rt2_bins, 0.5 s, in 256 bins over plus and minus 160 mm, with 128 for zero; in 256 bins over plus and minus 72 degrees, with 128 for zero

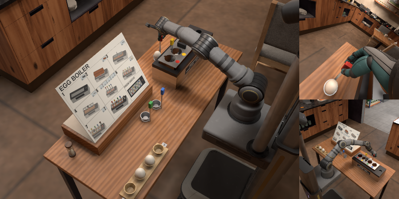R 640 -221 136, 29 1 -96, 5 -100 0, 17, tips 13 25 105, 18 54 105, 3 55 105. Base. Camera -34 925 1180, 35 -54 -77, -84 -54 -1

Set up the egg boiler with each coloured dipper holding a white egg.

0 128 128 128 128 128 128 255 128 131 127 128 125 127 128 125 128 128 128 128
